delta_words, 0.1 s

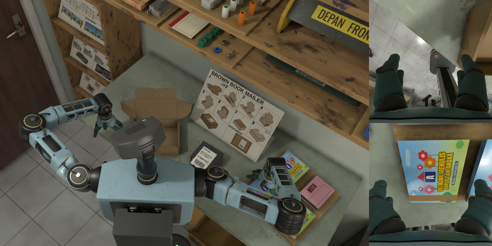R 421 1469 692, 2 100 2, 67 0 -74, 112, tips 19 -85 120, 19 85 120, -19 85 119, -19 -85 119. L -303 1422 944, 0 100 0, 100 0 1, 112, tips 19 66 131, 19 -67 132, -19 -66 131, -19 66 131. Base. Camera 1541, 3 82 58, 100 -4 0

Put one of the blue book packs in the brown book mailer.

R left 2 down 36 near 1 tipnear 1 tipleft 1t500500500i500500500m500500501r500500501 L near 1i500500500m500500500r500500500 B500500500
